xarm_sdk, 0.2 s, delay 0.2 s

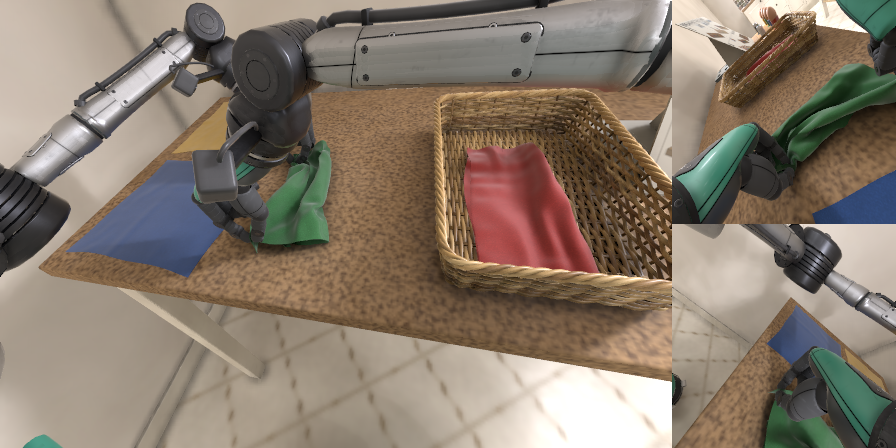R 405 256 836, 0 -1 -100, -15 99 -1, 0, tips 14 41 123, 17 55 124, 7 45 63, -10 43 56, -22 42 51. L 604 295 815, -1 5 -100, -15 99 5, 0, tips 16 -38 122, 17 -56 123, 6 -44 73, -10 -40 65, -21 -39 59. Base. Head 22 28. Camera 243 35 1095, 59 33 -74, 35 -93 -14
right.set_servo_cartesian([405.3, 255.9, 835.7, -179.6, 0.0, -171.6])
right.set_gripper_position(0)
right.move_thumb(14.2, 40.8, 122.6)
right.move_index(16.7, 54.8, 124.0)
right.move_middle(6.6, 45.4, 62.5)
right.move_ring(-10.1, 43.3, 55.6)
right.move_little(-21.8, 41.7, 50.9)
left.set_servo_cartesian([604.0, 294.7, 815.0, 177.0, 0.1, -171.2])
left.set_gripper_position(0)
left.move_thumb(16.0, -37.8, 122.2)
left.move_index(16.6, -56.0, 123.2)
left.move_middle(6.4, -43.7, 72.6)
left.move_ring(-10.0, -40.3, 64.9)
left.move_little(-21.3, -39.3, 58.6)
base.move(0.0, 0.0, 0.0)
head.move(22.1, 28.0)

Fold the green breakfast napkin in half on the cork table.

right.set_servo_cartesian([405.3, 255.8, 835.9, -179.6, 0.0, -171.6])
right.move_thumb(16.1, 46.4, 120.3)
right.move_index(17.5, 48.7, 121.8)
right.move_middle(6.6, 45.6, 62.6)
right.move_ring(-10.2, 43.6, 55.4)
right.move_little(-21.4, 41.6, 51.0)
left.set_servo_cartesian([604.9, 288.6, 814.4, 177.2, 0.1, -171.2])
left.move_thumb(18.1, -54.9, 116.1)
left.move_index(19.8, -38.2, 116.4)
left.move_middle(6.4, -43.7, 70.6)
left.move_ring(-10.0, -40.3, 62.9)
left.move_little(-21.3, -39.3, 56.6)
head.move(22.0, 28.0)
